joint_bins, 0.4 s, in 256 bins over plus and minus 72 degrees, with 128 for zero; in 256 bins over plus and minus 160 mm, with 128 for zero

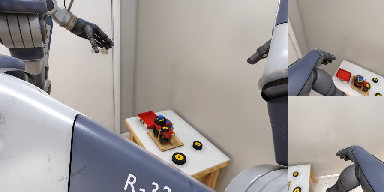R joints 21 78 -37 85 47 -103 67, 589 -99 497, 6 49 -87, 94 -32 -12, 96, tips 15 -12 123, 21 106 124, 4 106 125, -13 107 122, -28 104 102. L joints 100 40 -21 132 68 -109 49, 307 420 434, 55 -35 -76, -58 -81 -5, 96, tips 15 12 123, 21 -106 124, 4 -106 125, -13 -107 122, -28 -104 102. Torso joints 607. Base. Camera 220 -349 579, 30 86 -42, 95 -31 5

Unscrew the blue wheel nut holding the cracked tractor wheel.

127 128 127 127 127 128 128 255 128 128 128 128 128 128 128 128 128 128 128 128 128 128 128 128 127 127 127 127 129 127 255 128 128 128 128 128 128 128 128 128 128 128 128 128 128 128 128 132 138 131
